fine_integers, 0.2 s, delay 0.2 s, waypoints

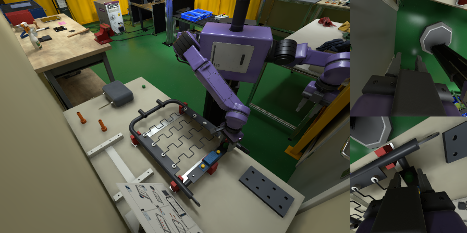R 492 68 89, 0 0 -100, 72 70 0, 47. L 340 351 250, 0 0 -100, -50 -87 0, 40. Base. Camera 979 -17 750, -65 -22 -73, -31 95 -2
49240,6846,8901,-12194,-28932,-12,4654,34047,35061,25045,-30320,8113,39,3967,0,0,0

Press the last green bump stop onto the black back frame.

49408,6761,9791,-12227,-28917,-41,4654,34048,35006,25094,-30284,8155,-24,3967,-12,1,-1
